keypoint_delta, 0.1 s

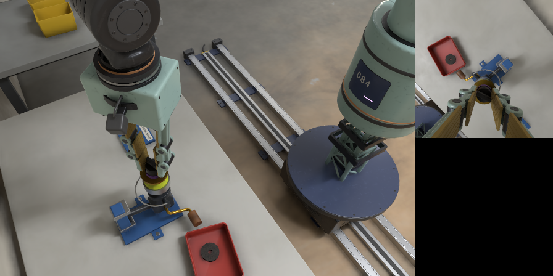R -111 564 366, 0 100 0, -94 0 34, 31. Camera 1582, 0 80 60, 100 0 0

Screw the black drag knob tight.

R499500500499500475502500524
